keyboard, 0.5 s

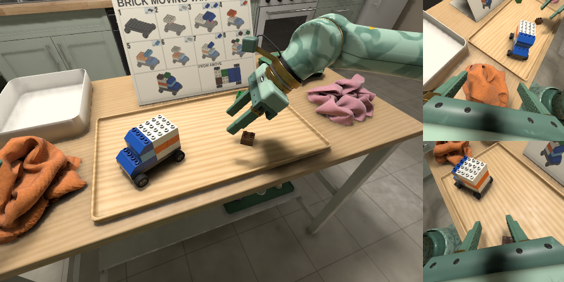R 48 286 353, -62 78 3, 4 0 100, 54. L -364 231 223, 44 78 44, 70 1 -71, 110. Base. Head -21 45. Camera 380, 0 71 70, 100 0 0

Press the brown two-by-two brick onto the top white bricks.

R> d47 f20 w13 e11 j1
